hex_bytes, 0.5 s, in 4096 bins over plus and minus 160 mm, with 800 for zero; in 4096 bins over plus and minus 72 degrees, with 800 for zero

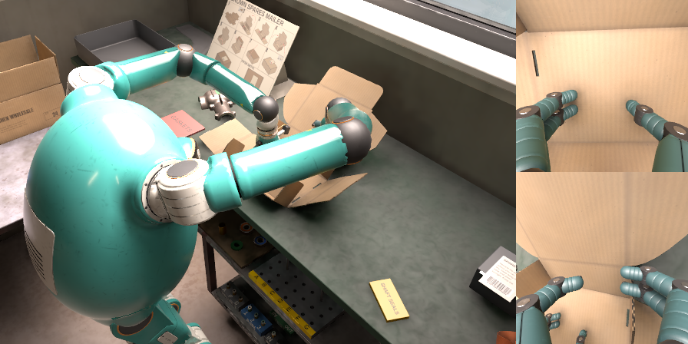R 222 880 1180, 5 84 55, 75 33 -58, 46, tips 0 -32 130, 12 31 130, -12 31 131. L 41 964 1159, 8 99 9, 62 2 -78, 67, tips 0 42 142, 12 -42 144, -12 -42 144. Base. Camera 982, 0 64 76, 100 0 0

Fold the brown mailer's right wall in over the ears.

5C27A16EA7FA8C37B1A2E800800800800800800800800800800800800800800800733800800800800800800800800800800800800
